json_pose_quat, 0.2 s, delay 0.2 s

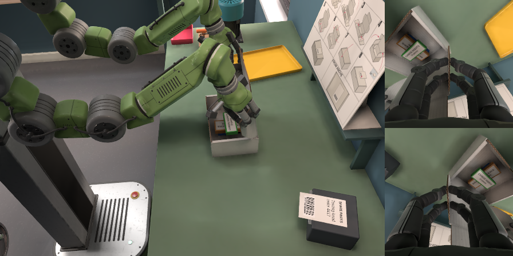R 651 -122 1004, 38 13 -92, -59 80 -13, 0, tips 18 -8 146, 18 5 146, -18 7 146, -18 -6 146. L 650 128 1004, 37 -12 -92, 58 80 13, 0, tips 18 6 146, 18 -7 146, -18 -6 147, -18 7 146. Base. Camera 518 -753 1633, -3 70 -72, 100 -4 -8
{"right": {"position": [0.651, -0.122, 1.004], "rotation": [0.202, -0.320, 0.926, -0.002], "gripper": 0.000, "thumb": [0.018, -0.008, 0.146], "index": [0.018, 0.005, 0.146], "middle": [-0.018, 0.007, 0.146], "ring": [-0.018, -0.006, 0.146]}, "left": {"position": [0.650, 0.128, 1.004], "rotation": [0.199, 0.313, 0.928, 0.004], "gripper": 0.000, "thumb": [0.018, 0.006, 0.146], "index": [0.018, -0.007, 0.146], "middle": [-0.018, -0.006, 0.147], "ring": [-0.018, 0.007, 0.146]}, "base": [0.000, 0.000, 0.000]}

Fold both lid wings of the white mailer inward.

{"right": {"position": [0.627, -0.107, 0.994], "rotation": [0.260, -0.085, 0.962, -0.001], "gripper": 0.001, "thumb": [0.018, 0.010, 0.137], "index": [0.018, -0.018, 0.133], "middle": [-0.018, -0.015, 0.134], "ring": [-0.018, 0.016, 0.133]}, "left": {"position": [0.627, 0.113, 0.996], "rotation": [0.260, 0.078, 0.962, 0.004], "thumb": [0.018, -0.010, 0.138], "index": [0.018, 0.014, 0.134], "middle": [-0.018, 0.019, 0.132], "ring": [-0.018, -0.016, 0.133]}}
